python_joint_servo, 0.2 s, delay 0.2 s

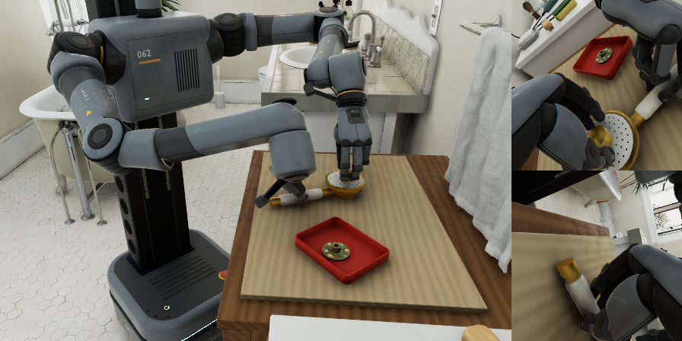R joints 60 20 -37 69 106 -99 -119, 552 53 33, 5 54 -84, -96 27 12, 15, tips 17 26 123, 25 59 125, 6 55 124, -14 43 56. L joints 70 76 -73 117 75 -46 26, 594 152 72, 0 0 -100, -80 60 0, 33, tips 17 -22 124, 26 -72 124, 6 -72 125, -13 -40 67. Torso joints 512. Camera 1071 -498 490, -68 56 -47, 64 77 -1
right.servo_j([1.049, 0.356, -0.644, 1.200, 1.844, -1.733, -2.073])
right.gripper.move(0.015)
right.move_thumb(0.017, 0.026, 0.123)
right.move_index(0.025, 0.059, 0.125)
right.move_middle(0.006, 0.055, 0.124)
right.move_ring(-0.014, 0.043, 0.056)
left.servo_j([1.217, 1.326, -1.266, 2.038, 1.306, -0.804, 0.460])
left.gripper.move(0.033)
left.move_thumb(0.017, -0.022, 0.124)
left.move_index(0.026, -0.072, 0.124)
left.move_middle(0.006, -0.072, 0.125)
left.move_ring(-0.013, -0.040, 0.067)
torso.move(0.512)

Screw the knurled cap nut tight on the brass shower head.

right.servo_j([1.049, 0.355, -0.647, 1.194, 1.844, -1.732, -2.078])
right.gripper.move(0.000)
right.move_thumb(0.020, 0.055, 0.113)
right.move_index(0.024, 0.043, 0.118)
right.move_middle(0.006, 0.041, 0.116)
right.move_ring(-0.013, 0.043, 0.056)
left.servo_j([1.116, 1.159, -1.184, 2.094, 0.813, -1.325, 1.426])
left.move_index(0.026, -0.071, 0.124)
left.move_middle(0.006, -0.071, 0.125)
left.move_ring(-0.013, -0.041, 0.066)
torso.move(0.513)
